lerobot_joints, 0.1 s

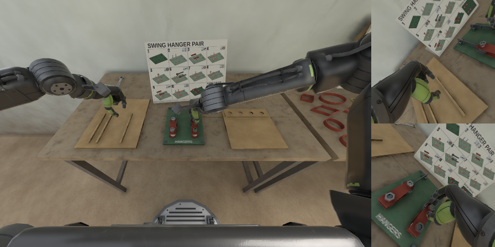R joints 115 25 -121 117 59 -56 91, 471 -38 52, 3 -1 -100, 97 25 3, 22, tips 15 28 124, 24 65 125, 6 65 125, -10 41 65, -22 40 58. L joints 126 68 -121 119 79 -56 40, 466 267 113, 0 0 -100, -97 26 0, 22, tips 15 -21 124, 15 -72 125, 7 -44 74, -10 -40 66, -21 -39 59. Torso joints 328. Base. Head 0 50. Camera 99 1 463, 64 0 -77, 0 -100 0
{"right_j1.pos": 114.9, "right_j2.pos": 25.1, "right_j3.pos": -120.7, "right_j4.pos": 116.7, "right_j5.pos": 58.5, "right_j6.pos": -56.5, "right_j7.pos": 90.6, "right_grip.pos": 23, "right_thumb_x.pos": 14.9, "right_thumb_y.pos": 28.5, "right_thumb_z.pos": 124.0, "right_index_x.pos": 23.7, "right_index_y.pos": 65.3, "right_index_z.pos": 125.0, "right_middle_x.pos": 5.8, "right_middle_y.pos": 65.2, "right_middle_z.pos": 125.4, "right_ring_x.pos": -9.8, "right_ring_y.pos": 41.4, "right_ring_z.pos": 64.8, "right_little_x.pos": -21.6, "right_little_y.pos": 39.6, "right_little_z.pos": 57.7, "left_j1.pos": 125.6, "left_j2.pos": 68.4, "left_j3.pos": -121.1, "left_j4.pos": 119.4, "left_j5.pos": 79.2, "left_j6.pos": -55.9, "left_j7.pos": 39.9, "left_grip.pos": 22, "left_thumb_x.pos": 14.7, "left_thumb_y.pos": -21.2, "left_thumb_z.pos": 124.0, "left_index_x.pos": 15.2, "left_index_y.pos": -71.9, "left_index_z.pos": 125.2, "left_middle_x.pos": 6.7, "left_middle_y.pos": -43.6, "left_middle_z.pos": 74.1, "left_ring_x.pos": -9.9, "left_ring_y.pos": -40.3, "left_ring_z.pos": 66.3, "left_little_x.pos": -21.1, "left_little_y.pos": -38.9, "left_little_z.pos": 59.4, "t1.pos": 328.5, "forward.pos": 0.0, "left.pos": 0.0, "turn_left.pos": 0.0, "pan.pos": 0.0, "tilt.pos": 49.9}

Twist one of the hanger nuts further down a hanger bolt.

{"right_j1.pos": 115.8, "right_j2.pos": 30.6, "right_j3.pos": -123.3, "right_j4.pos": 115.1, "right_j5.pos": 63.4, "right_j6.pos": -39.7, "right_j7.pos": 66.0, "right_grip.pos": 23, "right_thumb_x.pos": 15.0, "right_thumb_y.pos": 28.2, "right_thumb_z.pos": 124.0, "right_index_x.pos": 23.7, "right_index_y.pos": 65.3, "right_index_z.pos": 125.0, "right_middle_x.pos": 5.8, "right_middle_y.pos": 65.1, "right_middle_z.pos": 125.4, "right_ring_x.pos": -9.8, "right_ring_y.pos": 40.4, "right_ring_z.pos": 65.2, "right_little_x.pos": -21.6, "right_little_y.pos": 39.6, "right_little_z.pos": 59.0, "left_j1.pos": 125.6, "left_j2.pos": 68.5, "left_j3.pos": -121.1, "left_j4.pos": 119.3, "left_j5.pos": 79.3, "left_j6.pos": -55.9, "left_j7.pos": 39.8, "left_grip.pos": 22, "left_thumb_x.pos": 14.6, "left_thumb_y.pos": -20.9, "left_thumb_z.pos": 124.0, "left_index_x.pos": 15.2, "left_index_y.pos": -71.8, "left_index_z.pos": 125.2, "left_middle_x.pos": 6.6, "left_middle_y.pos": -43.7, "left_middle_z.pos": 73.6, "left_ring_x.pos": -9.9, "left_ring_y.pos": -40.4, "left_ring_z.pos": 66.3, "left_little_x.pos": -20.9, "left_little_y.pos": -38.8, "left_little_z.pos": 59.4, "t1.pos": 328.5, "forward.pos": -0.1, "left.pos": 0.1, "turn_left.pos": 0.0, "pan.pos": -0.1, "tilt.pos": 49.9}
